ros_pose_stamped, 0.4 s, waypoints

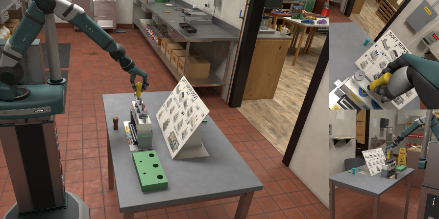R 19 575 1098, 0 0 -100, -5 100 0, 17, tips 15 29 124, 21 62 125, 4 60 125. Base. Camera 1301 288 1714, -83 28 -49, 28 96 7
pose: {position: {x: 0.0190, y: 0.5751, z: 1.0984}, orientation: {x: -0.025, y: 1.000, z: -0.002, w: 0.002}}
gripper: {position: 0.0166}
thumb: {thumb_x: 0.0152, thumb_y: 0.0292, thumb_z: 0.1243}
index: {index_x: 0.0212, index_y: 0.0616, index_z: 0.1251}
middle: {middle_x: 0.0041, middle_y: 0.0601, middle_z: 0.1252}
base: {forward: 0.0000, left: 0.0000, turn_left: 0.000}

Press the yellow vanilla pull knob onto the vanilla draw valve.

pose: {position: {x: 0.0190, y: 0.5751, z: 1.0964}, orientation: {x: -0.025, y: 1.000, z: -0.001, w: 0.001}}
gripper: {position: 0.0021}
thumb: {thumb_x: 0.0172, thumb_y: 0.0403, thumb_z: 0.1212}
index: {index_x: 0.0202, index_y: 0.0534, index_z: 0.1230}
middle: {middle_x: 0.0047, middle_y: 0.0569, middle_z: 0.1239}
base: {forward: -0.0001, left: 0.0000, turn_left: -0.001}
